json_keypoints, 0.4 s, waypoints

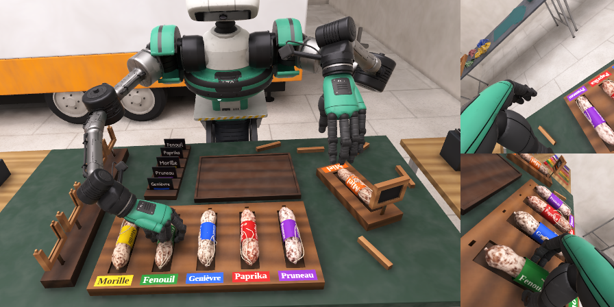R 607 -167 865, 0 9 -100, 2 100 9, 45, tips 15 14 124, 24 73 125, 7 73 125, -10 41 57, -22 41 52. L 580 215 1110, 0 0 -100, -100 1 0, 96, tips 15 12 123, 21 -106 124, 4 -106 125, -13 -107 122, -28 -104 102. Base. Camera 1141 22 1485, -82 -2 -57, 1 100 -5
{"right": {"points": [607.4, -177.9, 984.9, 606.5, -199.4, 862.6, 607.9, -135.2, 868.3], "thumb": [15.0, 13.8, 124.1], "index": [24.0, 73.3, 125.3], "middle": [6.8, 73.3, 125.3], "ring": [-9.6, 41.1, 57.4], "little": [-21.5, 40.6, 51.9]}, "left": {"points": [579.6, 215.1, 1229.6, 522.0, 215.3, 1109.4, 638.0, 214.3, 1109.8], "thumb": [15.1, 12.0, 123.1], "index": [21.1, -105.7, 124.2], "middle": [4.0, -106.2, 125.3], "ring": [-12.5, -106.9, 121.6], "little": [-28.1, -104.4, 102.2]}, "base": [0.0, 0.0, 0.000]}

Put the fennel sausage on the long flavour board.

{"right": {"points": [606.7, -177.7, 1033.8, 605.7, -200.9, 911.3, 607.1, -133.2, 917.3], "thumb": [14.9, 14.9, 124.1], "index": [24.0, 77.3, 125.3], "middle": [6.8, 77.3, 125.3], "ring": [-9.6, 40.1, 63.4], "little": [-21.1, 38.9, 56.1]}, "left": {"points": [579.6, 215.0, 1229.6, 522.0, 215.2, 1109.4, 638.0, 214.2, 1109.8]}}
